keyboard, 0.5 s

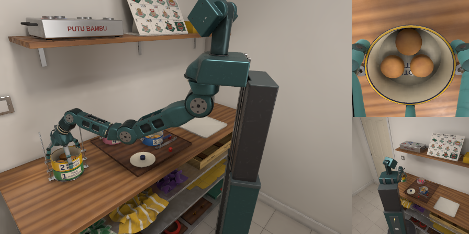R -522 653 906, -5 99 10, 99 3 14, 146, tips 0 -81 153, 70 40 153, -70 41 153. Base. Camera 760, 2 42 91, 100 -4 0

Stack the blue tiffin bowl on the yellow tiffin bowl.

> d1 r27 s1 z2 middle -1 1 0
